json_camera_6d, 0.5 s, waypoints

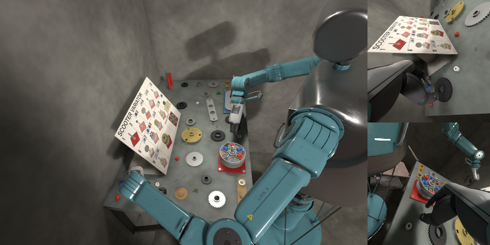R 255 42 907, 19 75 63, -51 62 -59, 10, tips 15 29 125, 15 65 126, 6 43 74. L -182 252 743, -17 73 66, 24 68 -69, 13, tips 15 -26 124, 16 -65 125, 6 -43 74. Base. Camera 757, -12 -72 -69
{"right": {"position": [0.255, 0.042, 0.907], "rotation": [0.840, 0.210, -0.500, -0.508, 0.625, -0.593], "gripper": 0.010, "thumb": [0.015, 0.029, 0.125], "index": [0.015, 0.065, 0.126], "middle": [0.006, 0.043, 0.074]}, "left": {"position": [-0.182, 0.252, 0.743], "rotation": [0.956, -0.038, 0.291, 0.238, 0.682, -0.691], "gripper": 0.013, "thumb": [0.015, -0.026, 0.124], "index": [0.016, -0.065, 0.125], "middle": [0.006, -0.043, 0.074]}, "base": [0.000, 0.000, 0.000]}

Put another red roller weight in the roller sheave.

{"right": {"position": [0.255, 0.042, 0.907], "rotation": [0.840, 0.209, -0.500, -0.508, 0.625, -0.593], "gripper": 0.010, "thumb": [0.015, 0.030, 0.125], "index": [0.015, 0.064, 0.126], "middle": [0.006, 0.043, 0.074]}, "left": {"position": [-0.269, 0.284, 0.770], "rotation": [0.935, 0.111, 0.338, 0.166, 0.704, -0.690], "gripper": 0.012, "thumb": [0.015, -0.027, 0.124], "index": [0.015, -0.066, 0.125], "middle": [0.006, -0.043, 0.075]}, "base": [0.000, 0.000, 0.000]}
